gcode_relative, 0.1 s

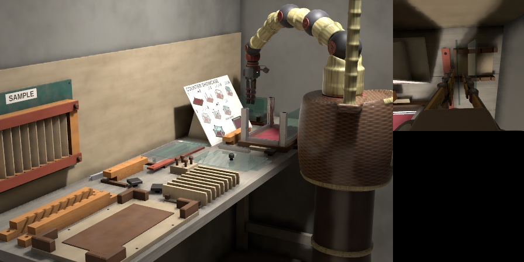R 613 -576 970, 0 0 -100, -10 -99 0, 21. Base. Camera -363 2242 1556, 41 -88 -25, -91 -42 -1

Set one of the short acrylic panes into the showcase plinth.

G4 P0
